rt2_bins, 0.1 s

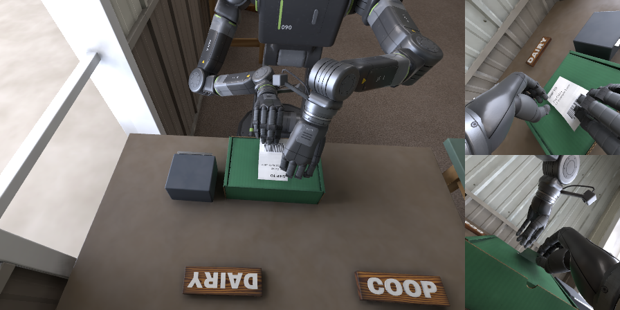R 586 -45 114, 85 8 -52, 51 12 85, 0, tips 15 41 124, 21 54 125, 4 54 124, -12 50 122, -27 51 109. L 656 2 117, -9 -1 -100, -94 33 9, 10, tips 15 -34 124, 21 -59 125, 4 -59 125, -13 -60 122, -28 -62 109. Base. Camera 1001 -58 649, -55 -14 -83, -17 98 -5

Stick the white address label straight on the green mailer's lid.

0 127 128 125 129 126 128 255 128 128 128 128 128 128 128 128 128 128 128 128 128 128 128 129 120 126 127 130 128 229 128 128 128 128 128 128 128 128 128 128 128 128 128 128 128 128 128 128
